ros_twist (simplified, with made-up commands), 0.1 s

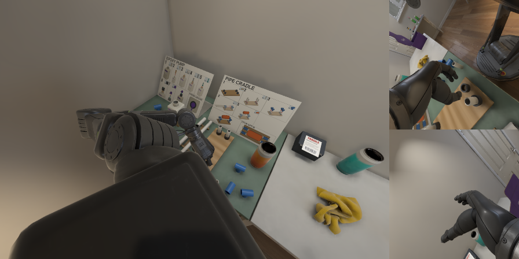R 478 -199 601, 66 75 0, 74 -66 15, 96, tips 15 -12 123, 21 106 124, 4 106 125, -13 107 122, -28 104 102. L 197 309 114, 16 6 -99, -10 99 4, 34, tips 15 -22 124, 24 -71 126, 6 -71 126, -10 -41 66, -21 -39 59. Base. Head 61 51. Camera 26 68 693, 30 55 -78, 88 -48 0

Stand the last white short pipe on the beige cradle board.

right_twist: {linear: {x: 0.000, y: 0.000, z: 0.000}, angular: {x: 0.00, y: 0.00, z: 0.00}}
right_gripper: {position: 0.096}
right_thumb: {thumb_x: 0.000, thumb_y: 0.000, thumb_z: 0.000}
right_index: {index_x: 0.000, index_y: 0.000, index_z: 0.000}
right_middle: {middle_x: 0.000, middle_y: 0.000, middle_z: 0.000}
right_ring: {ring_x: 0.000, ring_y: 0.000, ring_z: 0.000}
right_little: {little_x: 0.000, little_y: 0.000, little_z: 0.000}
left_twist: {linear: {x: 0.027, y: -0.134, z: 0.013}, angular: {x: 0.01, y: -0.02, z: -0.70}}
left_gripper: {position: 0.035}
left_thumb: {thumb_x: 0.000, thumb_y: 0.000, thumb_z: 0.000}
left_index: {index_x: 0.000, index_y: 0.000, index_z: 0.000}
left_middle: {middle_x: 0.000, middle_y: 0.000, middle_z: 0.000}
left_ring: {ring_x: 0.000, ring_y: 0.000, ring_z: 0.000}
left_little: {little_x: 0.000, little_y: 0.000, little_z: 0.000}
cmd_vel: {linear: {x: 0.000, y: 0.000}, angular: {z: 0.00}}
head: {pan: 0.00, tilt: 0.00}
